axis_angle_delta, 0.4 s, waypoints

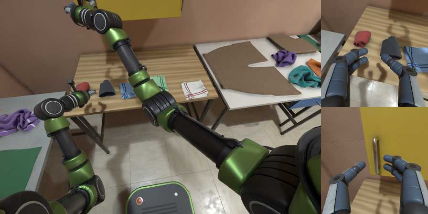R 836 217 1232, 97 25 0, 25 -97 0, 40, tips 0 -29 145, 12 29 146, -12 28 147. L 637 305 911, 81 13 -58, 16 -99 0, 30, tips 0 24 145, 12 -23 146, -12 -23 147. Base. Head -9 54. Camera 106 -9 1454, 57 -9 -82, -15 -99 0

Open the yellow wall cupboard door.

right position: 3.4 0.9 -0.1; rotation: 0.79 0.59 -0.15 0.3; gripper: 3.1; thumb: 0.0 0.5 -0.1; index: 0.0 -0.4 -0.1; middle: 0.0 -0.4 -0.1
left position: 0.0 0.0 0.1; gripper: 3.0; thumb: 0.0 0.0 0.0; index: 0.0 0.0 0.0; middle: 0.0 -0.1 0.0
base: 0.0 0.0 0.0
head: 0.0 -0.1
